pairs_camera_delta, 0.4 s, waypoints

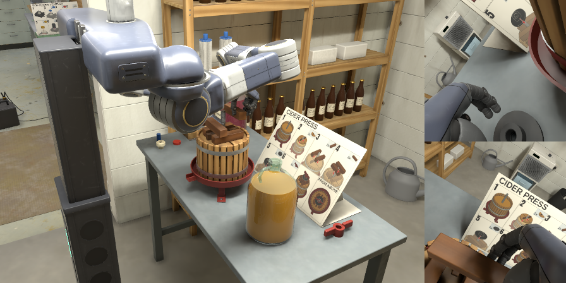R 98 -106 1381, -25 85 47, 88 0 47, 25, tips 15 27 124, 24 67 126, 6 67 125, -10 42 56, -22 42 51. L 27 12 1711, -4 89 46, -100 -5 0, 56, tips 15 -11 124, 24 -82 125, 7 -83 126, -10 -40 66, -22 -39 60. Base. Camera 1604, 0 -89 -46

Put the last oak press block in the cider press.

R: position x=-11 y=+7 z=+8 rotation rx=+0.4 ry=-1.8 rz=-0.9 grip=-14 thumb thumb_x=+0 thumb_y=+18 thumb_z=-5 index index_x=-1 index_y=-10 index_z=-3 middle middle_x=+0 middle_y=-10 middle_z=-3 ring ring_x=+0 ring_y=+1 ring_z=-1 little little_x=+0 little_y=+0 little_z=+0 | L: position x=+0 y=+0 z=-1 rotation rx=+0.0 ry=+0.3 rz=+0.1 grip=+1 thumb thumb_x=+0 thumb_y=+1 thumb_z=+0 index index_x=+0 index_y=+0 index_z=+0 middle middle_x=+0 middle_y=+0 middle_z=+0 ring ring_x=+0 ring_y=+0 ring_z=+0 little little_x=+0 little_y=+0 little_z=-1 | base forward=+0 left=+0 turn_left=+0.0
